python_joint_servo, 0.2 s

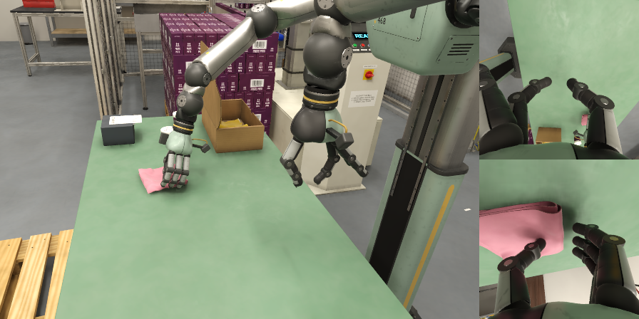R joints 73 13 -108 48 -38 1 29, 721 -85 30, 33 25 -91, -20 96 19, 43, tips 0 -31 145, 23 30 147, 0 30 146, -23 30 147. L joints 115 52 -125 115 -71 8 -30, 474 296 240, -1 1 -100, 100 1 -1, 24, tips 0 22 145, 23 -103 129, 0 -20 147, -23 -102 129. Torso joints 894. Base. Camera 763 814 587, -24 -84 -48, -97 25 4
right.servo_j([1.265, 0.233, -1.888, 0.838, -0.659, 0.017, 0.504])
right.gripper.move(0.043)
right.move_thumb(0.000, -0.031, 0.145)
right.move_index(0.023, 0.030, 0.147)
right.move_middle(0.000, 0.030, 0.146)
right.move_ring(-0.023, 0.030, 0.147)
left.servo_j([2.008, 0.904, -2.183, 2.002, -1.235, 0.133, -0.520])
left.gripper.move(0.024)
left.move_thumb(0.000, 0.022, 0.145)
left.move_index(0.023, -0.103, 0.129)
left.move_middle(0.000, -0.020, 0.147)
left.move_ring(-0.023, -0.102, 0.129)
torso.move(0.894)
base.move(0.000, 0.000, 0.000)

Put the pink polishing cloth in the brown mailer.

right.servo_j([1.265, 0.233, -1.888, 0.833, -0.658, 0.021, 0.501])
right.move_index(0.023, 0.030, 0.146)
right.move_ring(-0.023, 0.029, 0.147)
left.move_ring(-0.023, -0.103, 0.129)
